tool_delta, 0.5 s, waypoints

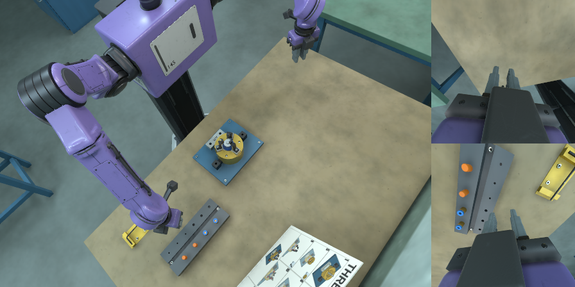R -263 820 112, -1 100 0, -99 -1 17, 32. L 200 767 695, 0 100 0, -93 0 -36, 20. Base. Camera 898, -14 90 42, 99 15 0

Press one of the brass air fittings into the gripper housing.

R477382498501500451500 L500500500500500500500 B500500500
